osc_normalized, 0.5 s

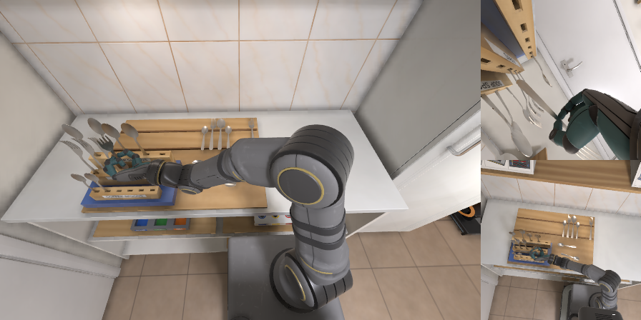R 329 472 214, 72 66 22, -67 74 -3, 0, tips 15 30 90, 16 47 91, 5 37 55. Base. Head -2 53. Camera 14 157 595, 60 -2 -80, -3 -100 0

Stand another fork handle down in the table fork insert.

[0.013, -0.005, -0.027, 0.005, -0.005, 0.006, 1.00, 0.000, 0.000, 0.000, 0.000, 0.000, 0.000, 0.000, 0.000, 0.000, 0.000, 0.000, 0.000, 0.000, 0.000]
